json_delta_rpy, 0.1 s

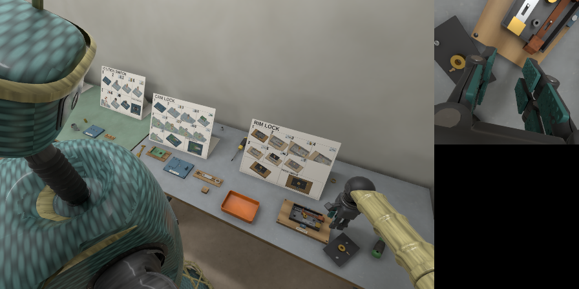R 766 -246 96, 0 0 -100, 72 70 0, 37. Base. Camera 152 -338 976, 37 60 -71, 83 -56 -3

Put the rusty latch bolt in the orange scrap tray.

{"arm": {"position": {"x": 3.2, "y": 7.8, "z": -6.6}, "rotation": {"roll": 0.2, "pitch": 0.1, "yaw": -3.9}}, "base": {"forward": -0.1, "left": 0.0, "turn_left": -0.1}}
